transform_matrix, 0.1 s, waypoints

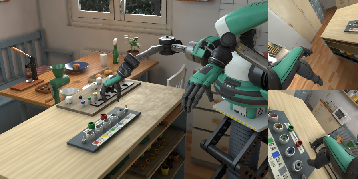R 485 -422 99, 1 -1 -100, 86 -50 1, 41, tips 15 19 125, 24 74 125, 6 75 126, -10 40 66, -21 39 59. L 443 171 298, 0 0 -100, -100 0 0, 96, tips 15 12 123, 21 -106 124, 4 -106 125, -13 -107 122, -28 -104 102. Base. Camera 1106 913 747, -45 -81 -38, -87 50 -2
right matrix: 0.505 0.863 0.008 0.485 0.863 -0.505 -0.012 -0.422 -0.007 0.013 -1.000 0.099; gripper: 0.041; thumb: 0.015 0.019 0.125; index: 0.024 0.074 0.125; middle: 0.006 0.075 0.126; ring: -0.010 0.040 0.066; little: -0.021 0.039 0.059
left matrix: 0.000 -1.000 -0.001 0.443 -1.000 0.000 -0.001 0.171 0.001 0.001 -1.000 0.298; gripper: 0.096; thumb: 0.015 0.012 0.123; index: 0.021 -0.106 0.124; middle: 0.004 -0.106 0.125; ring: -0.013 -0.107 0.122; little: -0.028 -0.104 0.102
base: 0.000 0.000 0.000

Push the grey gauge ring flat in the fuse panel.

right matrix: 0.426 0.905 -0.003 0.465 0.905 -0.426 0.001 -0.389 -0.001 -0.003 -1.000 0.082; thumb: 0.015 0.018 0.125; little: -0.021 0.039 0.058
left matrix: 0.000 -1.000 0.000 0.443 -1.000 0.000 0.000 0.171 0.000 0.000 -1.000 0.298
